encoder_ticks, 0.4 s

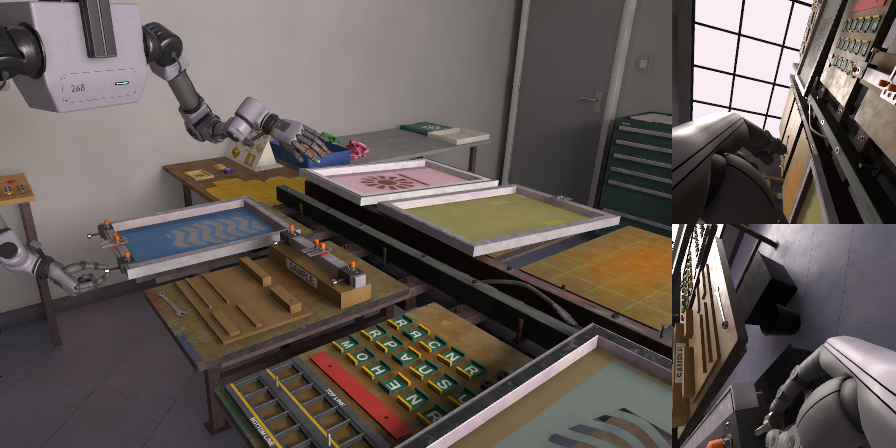R joints -50 6 92 121 -40 -14, 87 -85 11, 37 93 1, 69 -27 -67, 3, tips 14 33 123, 22 59 125, 5 44 67, -11 41 59, -27 38 54. L joints -24 35 132 -11 -51 4, 427 413 282, 42 53 -74, -90 36 -26, 96, tips 15 12 123, 26 -105 124, 5 -106 125, -16 -106 122, -40 -102 103. Torso joints 707. Base. Camera 1378 -776 668, -54 76 -36, 81 58 0
1474,2117,3091,3427,1593,1893,3,14,33,123,22,59,125,5,44,67,-11,41,59,-27,38,54,1776,2446,3551,1928,1463,2091,96,15,12,123,26,-105,124,5,-106,125,-16,-106,122,-40,-102,103,707,0,0,2048

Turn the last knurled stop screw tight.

1446,2074,3244,2933,1544,2608,0,16,44,120,21,47,121,5,44,64,-11,41,58,-27,39,53,1776,2446,3552,1928,1462,2090,96,15,12,123,26,-105,124,5,-106,125,-16,-106,122,-40,-102,103,707,0,0,2048
